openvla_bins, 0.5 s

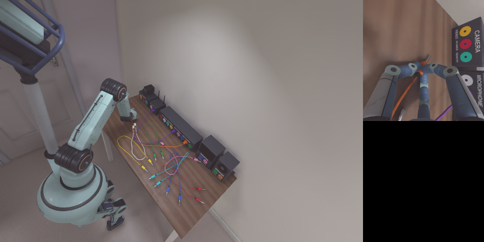R -417 -63 1436, -9 -13 99, 94 -34 5, 6, tips 0 -13 145, 4 3 141, -12 9 145. Base. Camera 1889, 18 -67 -72

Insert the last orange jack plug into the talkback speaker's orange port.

150 110 82 129 139 138 0 128 124 131 135 132 134 122 130 133 128 128 128
